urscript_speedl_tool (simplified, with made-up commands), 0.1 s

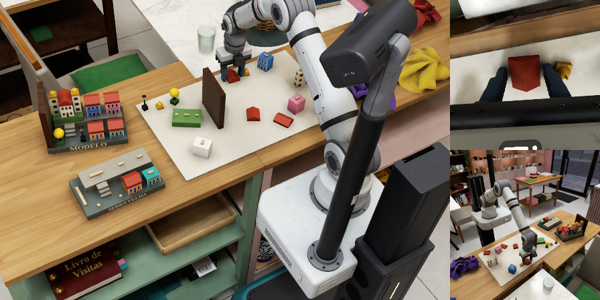R 92 1416 1528, 0 100 0, 91 0 42, 52. Base. Camera 1437, 4 76 64, 100 -5 0

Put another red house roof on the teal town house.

speedl(in_tool([0.000, 0.000, 0.000, 0.00, 0.00, 0.00]), a=5)
rq_move(226)
set_base([0.000, 0.000, 0.00])
